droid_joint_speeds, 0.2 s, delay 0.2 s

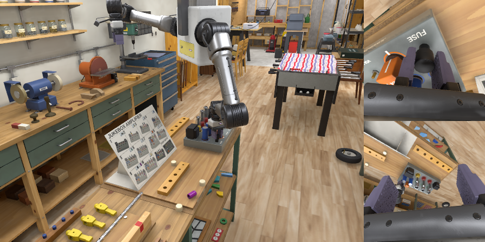R joints 106 45 -87 121 -73 97 -103, 416 -171 628, 0 0 -100, 0 -100 0, 94. L joints 4 39 -108 119 -7 -81 -159, -32 141 109, 0 0 -100, 100 10 0, 28. Torso joints 659. Base. Camera 624 1345 808, -32 -86 -41, -93 36 -2

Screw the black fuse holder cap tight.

[0.00, 0.00, 0.00, 0.00, 0.00, 0.01, -0.01, 0.00, 0.00, -0.01, 0.01, 0.00, 0.00, 0.00, 0.00, 0.54, 0.000, 0.000, 0.000, 0.00]
